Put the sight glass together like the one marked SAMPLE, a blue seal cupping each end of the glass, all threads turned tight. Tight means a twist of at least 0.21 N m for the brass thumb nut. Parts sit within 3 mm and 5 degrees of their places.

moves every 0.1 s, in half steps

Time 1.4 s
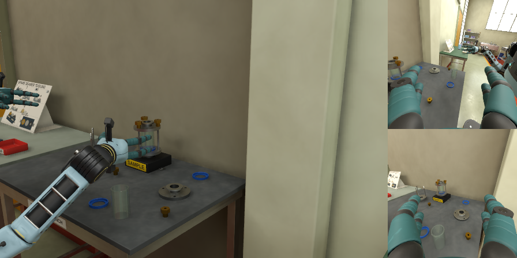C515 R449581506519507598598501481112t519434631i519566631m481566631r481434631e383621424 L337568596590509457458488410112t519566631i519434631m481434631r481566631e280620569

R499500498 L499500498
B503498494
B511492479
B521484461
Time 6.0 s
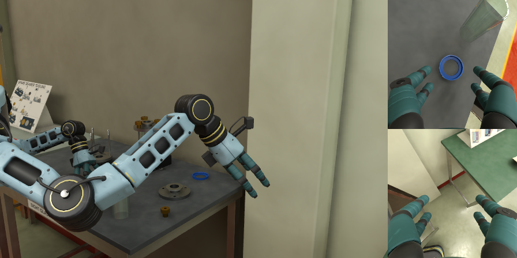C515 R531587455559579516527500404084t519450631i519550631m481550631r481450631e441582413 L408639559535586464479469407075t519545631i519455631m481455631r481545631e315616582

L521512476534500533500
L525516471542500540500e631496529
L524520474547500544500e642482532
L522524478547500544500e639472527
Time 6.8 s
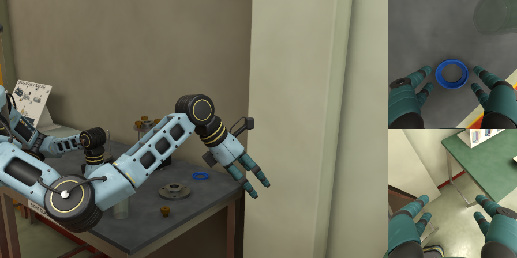C515 R531587455559579516527500404084t519450631i519550631m481550631r481450631e441582413 L413648554500600500485500401075t519545631i519455631m481455631r481545631e348612590

L498522501e503492510
hold
L498504501
hold
hold
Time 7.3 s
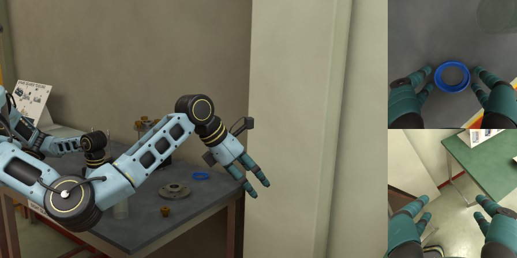C515 R531587455559579516527500404084t519450631i519550631m481550631r481450631e441582413 L413650554500600500485500401075t519545631i519455631m481455631r481545631e348611591

hold
Lt500488500i500511500m500511500r500489500
hold
Lt500489500i500511500m500511500r500489500
Li500504500m500504500r500496500
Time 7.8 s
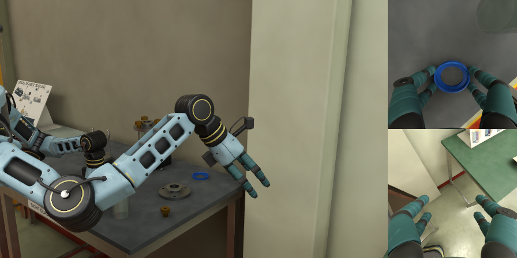C515 R531587455559579516527500404084t519450631i519550631m481550631r481450631e441582413 L413650554500600500485500401056t519535631i519463632m481463632r481536632e348611591

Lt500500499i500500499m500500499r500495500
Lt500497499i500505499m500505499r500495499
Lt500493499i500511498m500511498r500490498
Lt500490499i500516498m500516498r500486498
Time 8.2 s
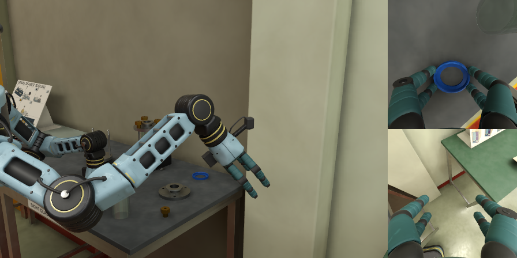C515 R531587455559579516527500404084t519450631i519550631m481550631r481450631e441582413 L413650554500600500485500401054t519534631i519464631m481464631r481534631e348611591

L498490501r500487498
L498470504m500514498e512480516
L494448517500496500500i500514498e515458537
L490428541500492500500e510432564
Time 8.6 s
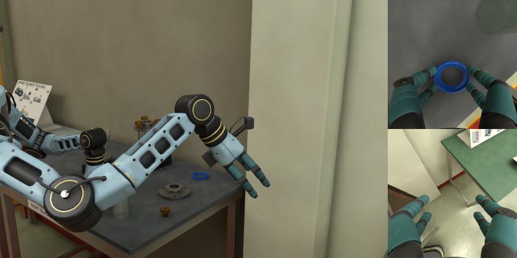C515 R531587455559579516527500404084t519450631i519550631m481550631r481450631e441581413 L413646554500600500486500401052t519533631i519465631m481465631r481534631e349608593

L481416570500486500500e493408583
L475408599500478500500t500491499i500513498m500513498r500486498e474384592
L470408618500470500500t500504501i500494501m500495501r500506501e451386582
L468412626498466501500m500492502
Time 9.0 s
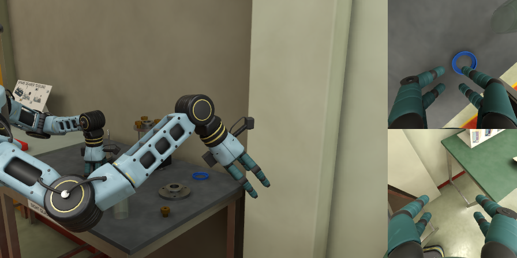C515 R531587455559579517527500404084t519450631i519550631m481550631r481450631e441582413 L410633568501600500496500400029t519524630i519478629m481478629r481521630e345592607

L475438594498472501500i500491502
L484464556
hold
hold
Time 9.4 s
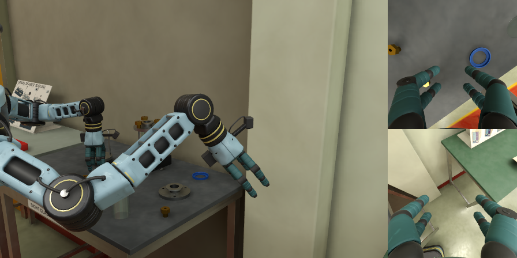C515 R531587455559579516527500404084t519450631i519550631m481550631r481450631e441581412 L407625579501600499508499400044t519530631i519470631m481470631r481530631e339584612

hold
hold
L496512486492504491500t500503500i500498500m500498500r500503500
L494524471482510481500t500514500i500486500m500486500r500515500
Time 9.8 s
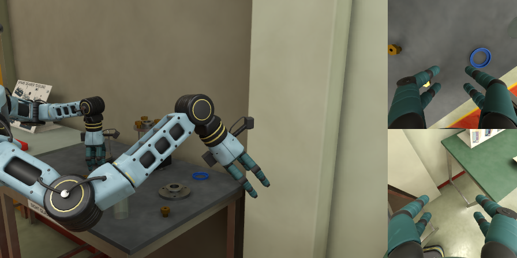C515 R531587455559579516527500404084t519450631i519550631m481550631r481450631e441581412 L407625579501600499507499400045t519531631i519469631m481470631r481530631e338584612

L494536455472518468500t500515500i500485500m500485500r500515500
L492542447466522458500
L491546442461524451500
L491546442462524448500
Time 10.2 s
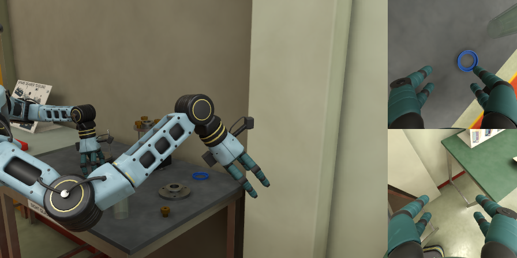C515 R531587455559579517527500404084t519450631i519550631m481550631r481450631e441581412 L407632571519596482495482402073t519545631i519456631m481456631r481544631e326582612

L492542447468520454500
L494534455476516463500
L494522471484508477500
hold
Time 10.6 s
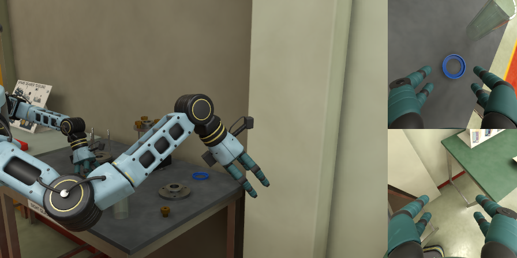C515 R531587455559579516527500404084t519450631i519550631m481550631r481450631e441581413 L407638563537586465481471406074t519545631i519455631m481455631r481545631e317577612

L496504493
hold
hold
hold
hold
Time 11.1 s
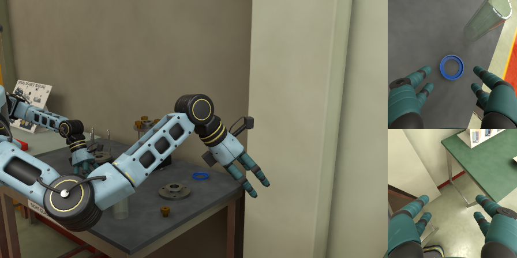C515 R531587455559579516527500404084t519450631i519550631m481550631r481450631e441581413 L406638562538585464480469407074t519545631i519455631m481455631r481545631e316577612

L507504491510502508500
L515510482519502521500
L526514473532500534500
L529518471542500543500
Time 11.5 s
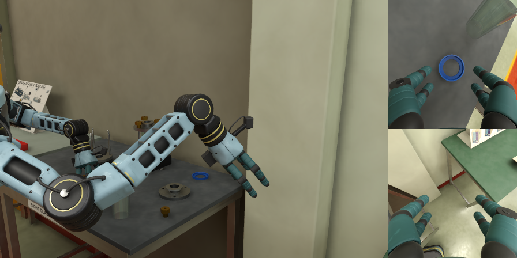C515 R531587455559579516527500404084t519450631i519550631m481550631r481450631e441581413 L409640560527592472482477404075t519546631i519455631m481455631r481545631e323585611

L530522473546500547500
L527524475548500546500
L518530480539500538500
L509534488529500525500
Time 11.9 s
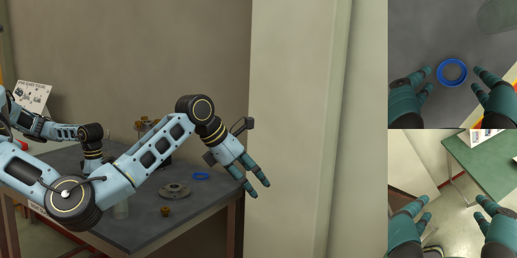C515 R531587455559579516527500404084t519450631i519550631m481550631r481450631e441581413 L413645557504600495485495401075t519546631i519455631m481455631r481545631e345598603

L501536495
L499532498508500505500
L497522499
hold
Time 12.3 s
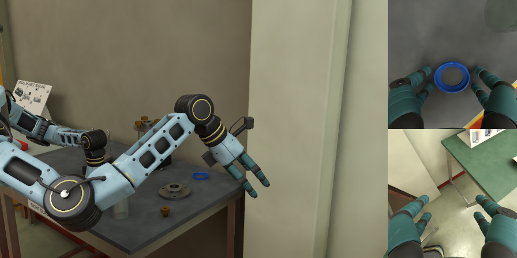C515 R531587455559579516527500404084t519450631i519550631m481550631r481450631e441581412 L413650557500600500485500401075t519546631i519455631m481455631r481545631e350600600

hold
L498500501500500500500
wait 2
Lt500488500i500512500m500512500r500487500
hold
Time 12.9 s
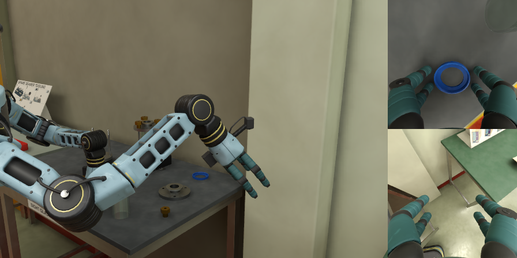C515 R531587455559579516527500404084t519450631i519550631m481550631r481450631e441581412 L413650557500600500486500401072t519543631i519456631m481456631r481543631e350600600

Lt500488500i500512500m500512500r500488500
Lt500498500i500503500m500503500r500497500
L497502499t500497499i500506499m500507499r500493499
Lt500494499i500512498m500513498r500488498
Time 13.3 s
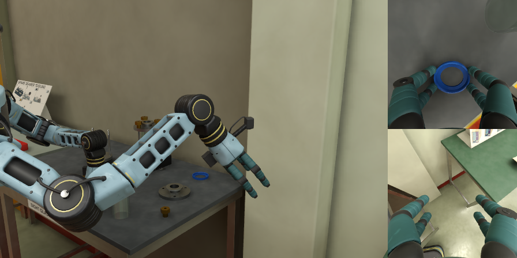C515 R531587455559579516527500404084t519450631i519550631m481550631r481450631e441581413 L413650557500600500486500401055t519535631i519463631m481463631r481535631e350600600

Lt500492499i500513498m500514498r500487498
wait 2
Lr500487498
L498498501
L497482502
L495464508
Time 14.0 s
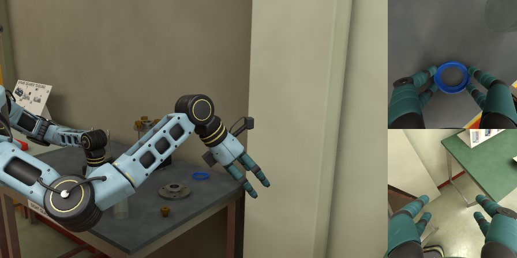C515 R531587455559579516527500404084t519450631i519550631m481550631r481450631e441581413 L413649557500600500485500401053t519534631i519465631m481464631r481534631e350600600

L492438526500496500500
L486422550500490500500
L481410581500480500500
L473408604500472500500
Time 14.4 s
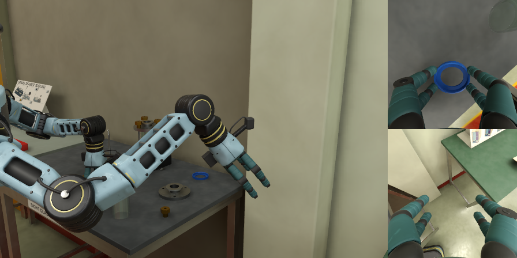C515 R531587455559579517527500404084t519450631i519550631m481550631r481450631e441581412 L411637565501600500492500400053t519534631i519465631m481464631r481534631e347595605

L470410622500466500500
L468414631501464502500
L467420636501464502500
L464426640501464502500
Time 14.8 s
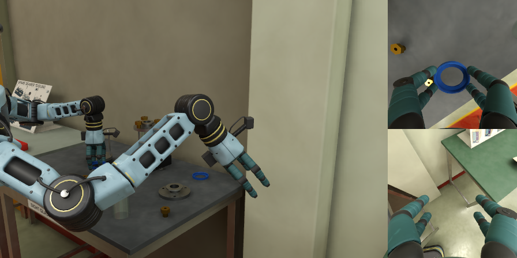C515 R531587455559579517527500404084t519450631i519550631m481550631r481450631e441581412 L406624586501600500511500401053t519534631i519465631m481464631r481534631e337584612

L464432643501464502500
L462438644500464500500
L463444645500464500500
L464450647500462500500
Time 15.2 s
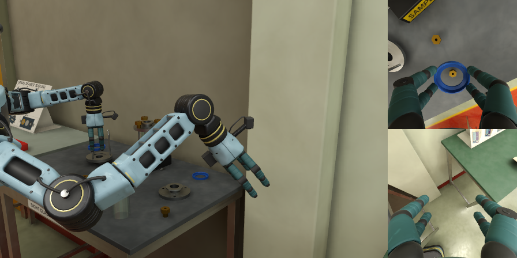C515 R531587455559579517527500404084t519450631i519550631m481550631r481450631e441581412 L401614609501600499531499405053t519534631i519465631m481464631r481534631e326574615

L463456650501462502500
L463462650503462501500
L463470652503464501500
L461476653503464501500
